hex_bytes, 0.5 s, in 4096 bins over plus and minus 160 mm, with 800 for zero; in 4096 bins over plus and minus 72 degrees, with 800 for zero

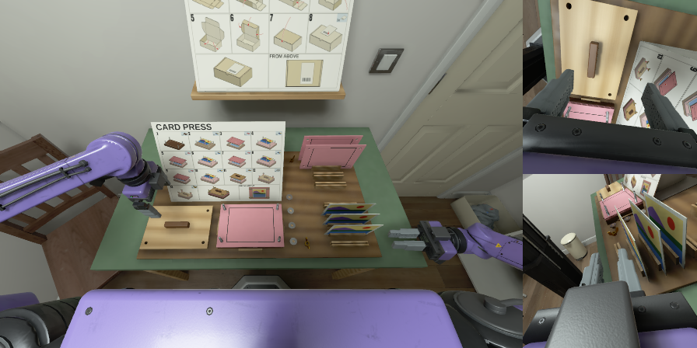R 390 587 151, -98 20 7, 11 20 97, 24. L -299 528 255, 0 100 0, 0 0 100, 94. Base. Head 0 57. Camera 705, 0 84 54, 100 0 0

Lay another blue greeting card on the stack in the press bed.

6F999D93B82F6F26FEBE9800800800800800800000800800800800800
